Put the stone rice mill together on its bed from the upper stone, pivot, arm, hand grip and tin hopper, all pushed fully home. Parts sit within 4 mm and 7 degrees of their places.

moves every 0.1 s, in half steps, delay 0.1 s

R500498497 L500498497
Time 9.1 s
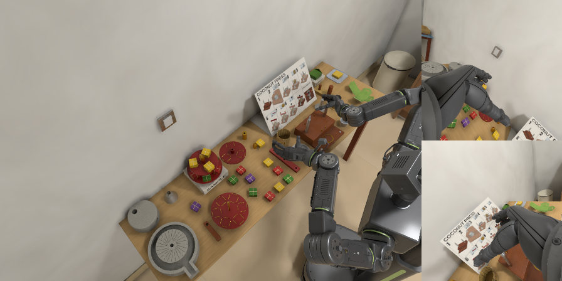C554 R602778495420545541548507587081t513490603i518589604m503590605r489590602l476588586e697743463 L547748422484533593599499517081t513510603i518411604m503410605r489410602l476412586e559738313

R500492497 L500494497
R501478499e500482500 L502480496e500482500
R503460497e500464500 L503462497e500464500
R503446497e500450500 L503446497e500450500
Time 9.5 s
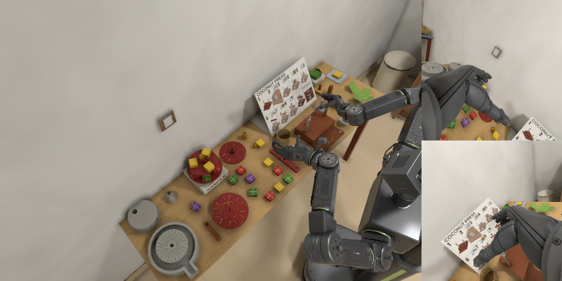C554 R602775495421545541549507587081t513490603i518589604m503590605r489590602l476588586e697740463 L547745422484533593599499517081t513510603i518411604m503410605r489410602l476412586e559735313

R502442496e499448499 L503442497e500448500
R500446497e497450500 L500446497e500450500
R500460497e496452504 L500460497e497454500
L500478497
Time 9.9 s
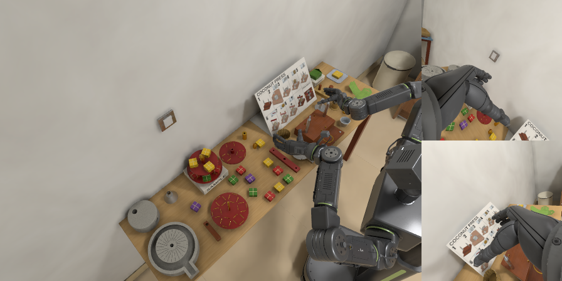C554 R602766495421545541549507587081t513490603i518589604m503590605r489590602l476588586e697731463 L547735422484533593599499517081t513510603i518411604m503410605r489410602l476412586e559726313

hold
hold
hold
hold
hold
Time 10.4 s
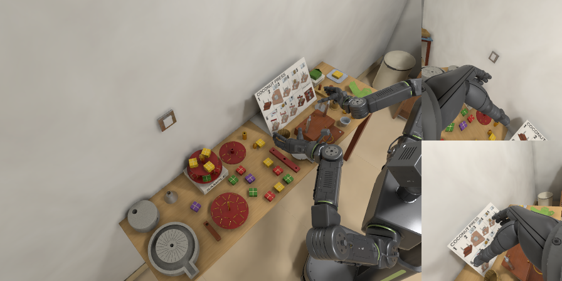C554 R602765495421545541548507587081t513490603i518589604m503590605r489590602l476588586e697729463 L547734422484533593599499517081t513510603i518411604m503410605r489410602l476412586e559724313

B502494496
B505484491
B508474485
B510465479
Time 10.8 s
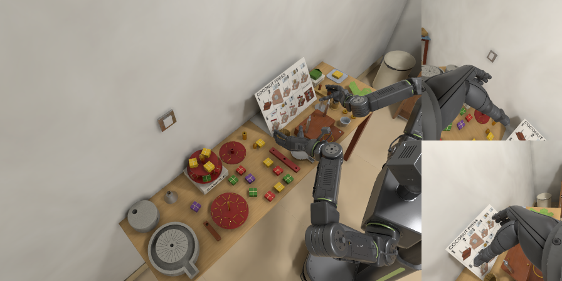C554 R606764501422545543551506586081t513490603i518589604m503590605r489590602l476588586e701729469 L549734429487533594599499515081t513510603i518411604m503410605r489410602l476412586e560724322

B513456474
B515449471
B516444468
B516441465
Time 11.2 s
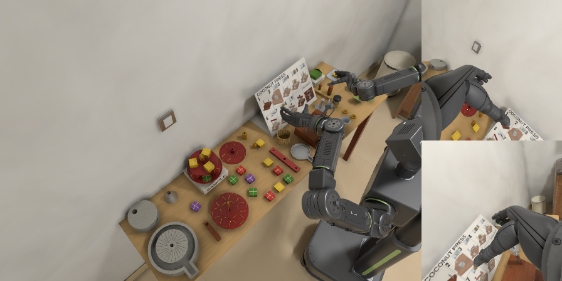C554 R625765528426545549558507581081t513490603i518589604m503590605r489590602l476588586e717729486 L562734461495533594600499506081t513510603i518411604m503410605r489410602l476412586e563724352

R504498498 B517439463
B517439464
B517441465
B516444467
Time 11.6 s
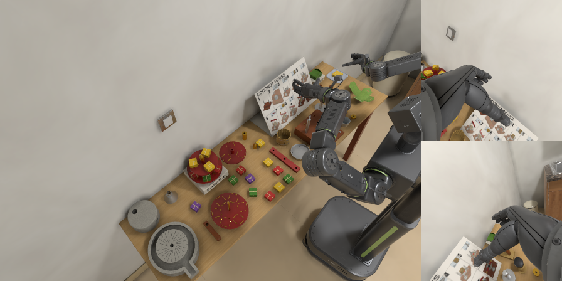C554 R652765558431545557567507574081t513490603i518589604m503590605r489590602l476588586e738729505 L582734498505533594600499495081t513510603i518411604m503410605r489410602l476412586e570724389

B514449470
B512456474
B510465479
B508474484
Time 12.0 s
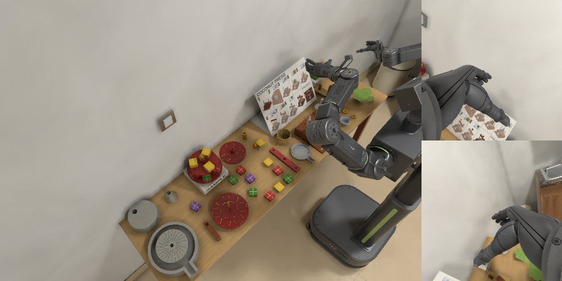C554 R674765577436545562572507569081t513490603i518589604m503590605r489590602l476588586e755729517 L600734524513533593599499487081t513510603i518411604m503410605r489410602l476412586e578724415

B505483490
hold
hold
hold
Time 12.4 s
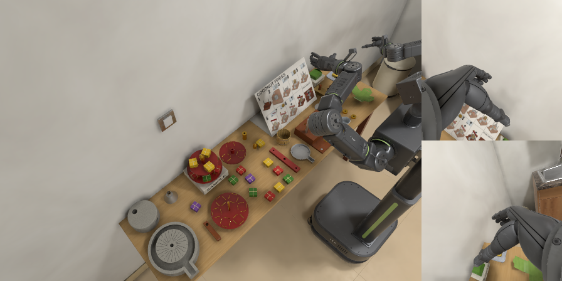C554 R678765581437545564574507567081t513490603i518589604m503590605r489590602l476588586e759729520 L603734529515533593599499485081t513510603i518411604m503410605r489410602l476412586e580724421

hold
hold
hold
hold
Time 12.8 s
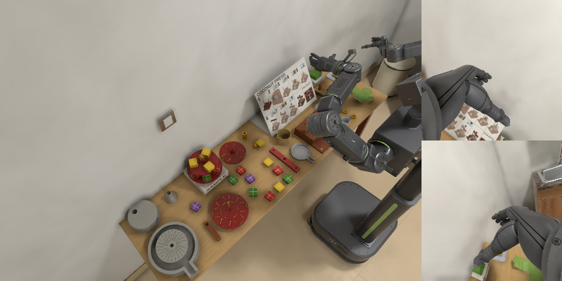C554 R678765581437545564574507567081t513490603i518589604m503590605r489590602l476588586e759729520 L603734529514533593599499485081t513510603i518411604m503410605r489410602l476412586e580724421

hold
hold
hold
R503504499496500503500
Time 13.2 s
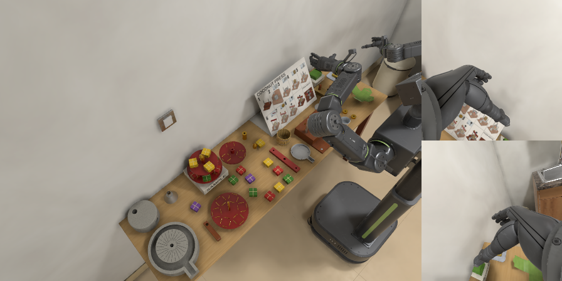C554 R678765580437545564574507567081t513490603i518589604m503590605r489590602l476588586e759729520 L603734528515533593599499485081t513510603i518411604m503410605r489410602l476412586e580724421

R505514498489502508500e504506500
R508524498479504513500e511510501
R510534494468504521500e514514499
R509542491459506528500e521520500
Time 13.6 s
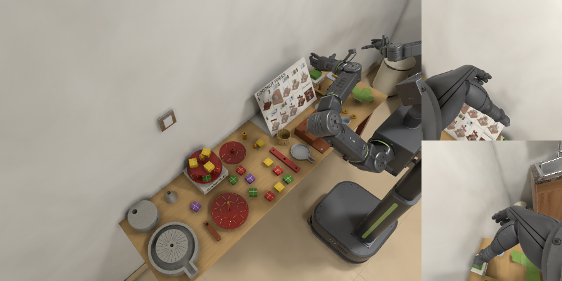C554 R679769580435547559574520564081t513490603i518589604m503590605r489590602l476588586e761731520 L603734528515533593599499485081t513510603i518411604m503410605r489410602l476412586e580724421

R506548485450506536500e525526500
R500550479442508546500e527532501
R490548474434508557500e530538500
R479540468426510567500e530544503
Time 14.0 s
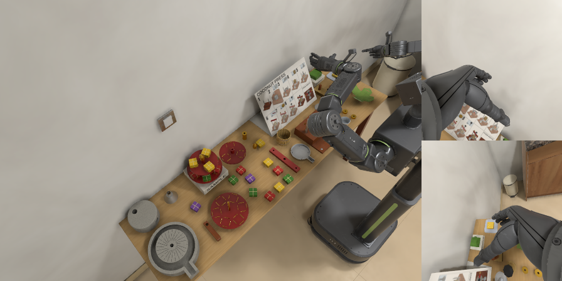C554 R679778577424546546565560547081t513490603i518589604m503590605r489590602l476588586e766737520 L603734528515533593599499485081t513510603i518411604m503410605r489410602l476412586e580724421

R467526465423510576500e531552506
R457506467420514586500e529556509
R449482472415518595500e525562512
R447458484411522602500e523566515
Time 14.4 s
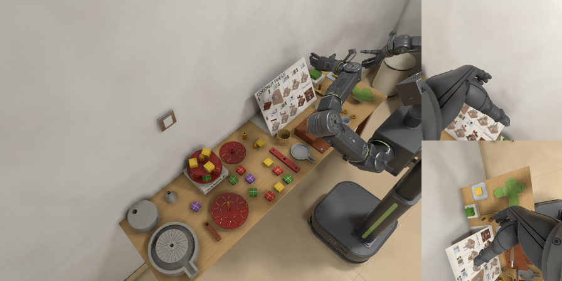C554 R671780571409522535524597502081t513490603i518589604m503590605r489590602l476588586e771747521 L603734528515533593599499485081t513510603i518411604m503410605r489410602l476412586e580724421

R452438503409528610500e517570519
R462424527406534610500e512572523
R477420554402538610500e506574526
R490428579398544606500e496570532
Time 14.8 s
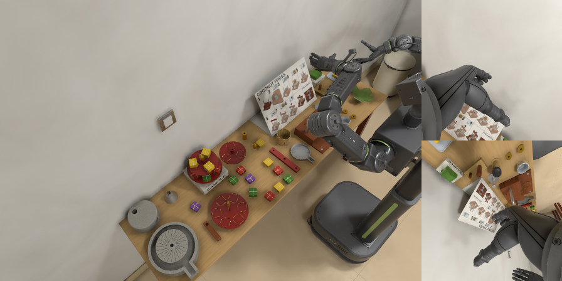C554 R664767576416485552455574450081t513490603i518589604m503590605r489590602l476588586e774759525 L603734528515533593599499485081t513510603i518411604m503410605r489410602l476412586e580724421

R504446600393548601500e490570534
R513474612388550591500
R517508617385550580500
R511542612380546568500
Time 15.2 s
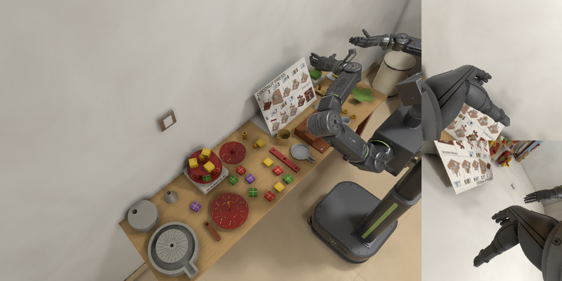C554 R667761597446493584416494446081t513490603i518589604m503590605r489590602l476588586e771771531 L603734528515533593599499485081t513510603i518411604m503410605r489410602l476412586e580724421

R501572597378542555500
R488596576377536544500
R475612548378530530500e454530541 Le499500502
R462618520381522521500e451524543
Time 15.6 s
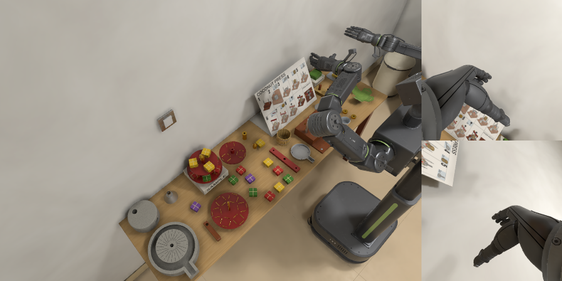C554 R666779612462546580418443494081t513490603i518589604m503590605r489590602l476588586e764778538 L603734529514533593599499485081t513510603i518411604m503410605r489410602l476412586e580724421

R455612495386516512500e449514542
R450604474393512502500e449510538
R452590462402506496500e447502537
R455574454410502489500e443496537
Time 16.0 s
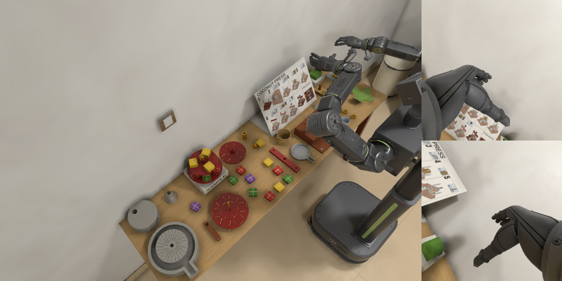C554 R658800609464586536422451539081t513490603i518589604m503590605r489590602l476588586e755780545 L603734528514533593599499485081t513510603i518411604m503410605r489410602l476412586e580724421

R460554453419498485500e442492534
R466534454430494482500e441492531
R472516455440490480500e443490528
R478504461452488483500e448486524
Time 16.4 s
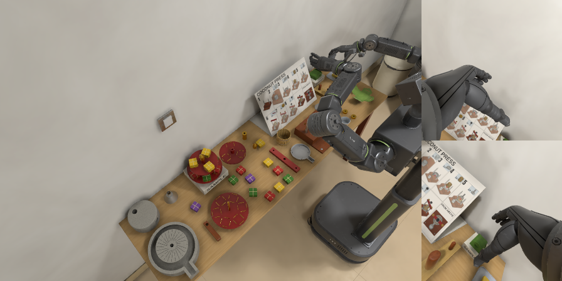C554 R652809600474596492417482553081t513490603i518589604m503590605r489590602l476588586e745779551 L603734529514533593599499485081t513510603i518411604m503410605r489410602l476412586e580724421

R485494466462488486500e455484519 Le498498503
R490490474474490490500e464488512
R493490480483492493500e475492509
R496494486491496495500
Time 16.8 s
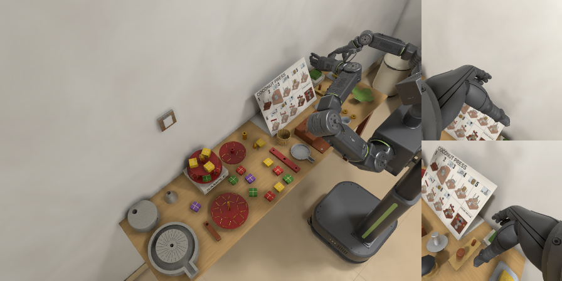C554 R650808594482594472413498549081t513490603i518589604m503590605r489590602l476588586e739776553 L603734528514533593599499485081t513510603i518411604m503410605r489410602l476412586e580724421

hold
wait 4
R500496496
hold
hold
